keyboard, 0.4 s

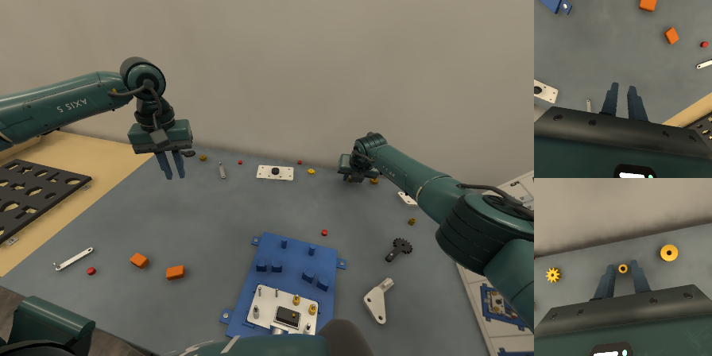R 283 471 560, 14 87 48, 97 -1 -26, 28. L -216 321 400, 0 100 -1, -98 0 -20, 18. Base. Head 17 40. Camera 491, 0 64 76, 100 0 0

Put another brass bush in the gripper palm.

R> a1 f2 w1 x28
